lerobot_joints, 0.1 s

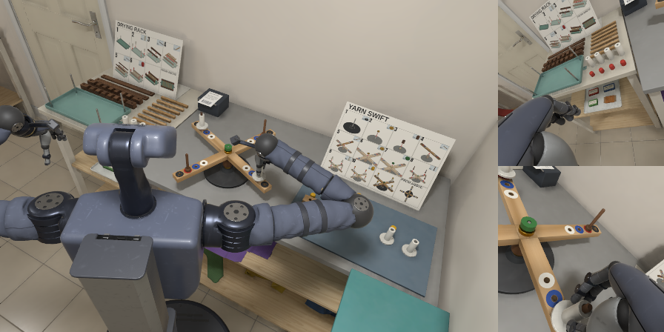R joints 85 81 -72 137 68 -84 69, 427 -304 160, -2 6 -100, 97 -23 -3, 20, tips 15 29 124, 24 63 125, 6 64 126, -10 43 56, -22 42 51. L joints 80 98 -50 132 90 -82 37, 380 372 242, 0 0 -100, -100 0 0, 96, tips 15 12 123, 21 -106 124, 4 -106 125, -13 -107 122, -28 -104 102. Torso joints 619. Base. Camera -444 -218 1009, 72 -4 -69, 1 -100 7
{"right_j1.pos": 85.5, "right_j2.pos": 81.4, "right_j3.pos": -71.8, "right_j4.pos": 136.8, "right_j5.pos": 67.7, "right_j6.pos": -84.3, "right_j7.pos": 69.2, "right_grip.pos": 20, "right_thumb_x.pos": 15.0, "right_thumb_y.pos": 28.6, "right_thumb_z.pos": 124.5, "right_index_x.pos": 24.4, "right_index_y.pos": 62.6, "right_index_z.pos": 125.2, "right_middle_x.pos": 6.2, "right_middle_y.pos": 63.8, "right_middle_z.pos": 125.8, "right_ring_x.pos": -9.7, "right_ring_y.pos": 43.2, "right_ring_z.pos": 55.7, "right_little_x.pos": -21.7, "right_little_y.pos": 41.5, "right_little_z.pos": 50.6, "left_j1.pos": 80.3, "left_j2.pos": 97.9, "left_j3.pos": -49.5, "left_j4.pos": 132.4, "left_j5.pos": 90.2, "left_j6.pos": -81.7, "left_j7.pos": 36.7, "left_grip.pos": 100, "left_thumb_x.pos": 15.1, "left_thumb_y.pos": 12.0, "left_thumb_z.pos": 123.1, "left_index_x.pos": 21.1, "left_index_y.pos": -105.7, "left_index_z.pos": 124.2, "left_middle_x.pos": 4.0, "left_middle_y.pos": -106.2, "left_middle_z.pos": 125.3, "left_ring_x.pos": -12.5, "left_ring_y.pos": -106.9, "left_ring_z.pos": 121.5, "left_little_x.pos": -28.1, "left_little_y.pos": -104.4, "left_little_z.pos": 102.2, "t1.pos": 619.4, "forward.pos": 0.0, "left.pos": 0.0, "turn_left.pos": 0.0}

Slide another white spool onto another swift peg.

{"right_j1.pos": 85.5, "right_j2.pos": 81.4, "right_j3.pos": -71.8, "right_j4.pos": 136.8, "right_j5.pos": 67.7, "right_j6.pos": -84.3, "right_j7.pos": 69.2, "right_grip.pos": 37, "right_thumb_x.pos": 15.0, "right_thumb_y.pos": 21.0, "right_thumb_z.pos": 124.5, "right_index_x.pos": 24.3, "right_index_y.pos": 71.9, "right_index_z.pos": 125.2, "right_middle_x.pos": 6.2, "right_middle_y.pos": 72.7, "right_middle_z.pos": 125.9, "right_ring_x.pos": -9.7, "right_ring_y.pos": 41.2, "right_ring_z.pos": 59.7, "right_little_x.pos": -21.7, "right_little_y.pos": 40.6, "right_little_z.pos": 54.1, "left_j1.pos": 80.3, "left_j2.pos": 97.9, "left_j3.pos": -49.5, "left_j4.pos": 132.4, "left_j5.pos": 90.2, "left_j6.pos": -81.8, "left_j7.pos": 36.7, "left_grip.pos": 100, "left_thumb_x.pos": 15.1, "left_thumb_y.pos": 12.0, "left_thumb_z.pos": 123.1, "left_index_x.pos": 21.1, "left_index_y.pos": -105.7, "left_index_z.pos": 124.2, "left_middle_x.pos": 4.0, "left_middle_y.pos": -106.2, "left_middle_z.pos": 125.3, "left_ring_x.pos": -12.5, "left_ring_y.pos": -106.9, "left_ring_z.pos": 121.5, "left_little_x.pos": -28.1, "left_little_y.pos": -104.4, "left_little_z.pos": 102.2, "t1.pos": 619.4, "forward.pos": 0.0, "left.pos": 0.1, "turn_left.pos": 0.0}
